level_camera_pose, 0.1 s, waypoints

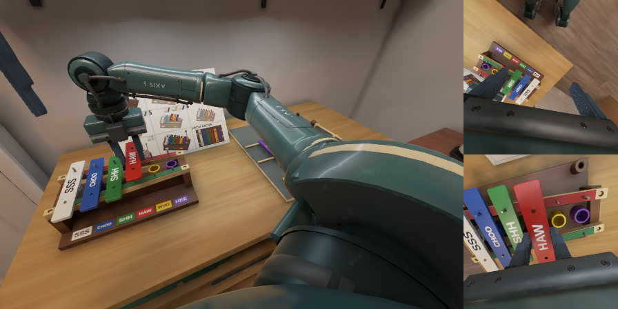R -258 299 366, 0 100 1, 91 -1 42, 33. L -240 72 130, 0 100 0, -67 0 -75, 110. Base. Head -48 38. Camera 441, 0 62 78, 100 0 0
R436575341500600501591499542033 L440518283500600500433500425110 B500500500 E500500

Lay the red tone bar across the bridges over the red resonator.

R434577340500600500591500542024 E501500
